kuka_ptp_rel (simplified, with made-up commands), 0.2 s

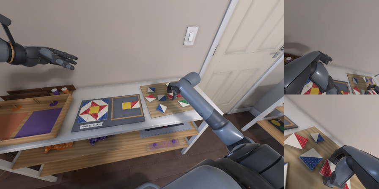R joints 0 47 5 114 36 -75 24, 539 -437 33, 1 0 -100, 99 -17 1, 49, tips 17 12 123, 26 78 124, 6 78 124, -13 40 59. L joints 51 45 -9 90 -102 78 -122, 608 77 338, -7 -81 -58, -99 -3 17, 96, tips 17 13 122, 29 -106 124, 6 -107 125, -18 -107 121. Torso joints 590. Camera 127 -33 531, 68 -29 -68, -39 -92 0

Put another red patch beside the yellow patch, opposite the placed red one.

R: PTP_REL {A1 1.29, A2 1.18, A3 0.70, A4 2.45, A5 2.35, A6 -0.73, A7 -2.23}
R: GRIP(33.9)
R: SET_ring({ring_x 0.0, ring_y 0.5, ring_z -1.1})
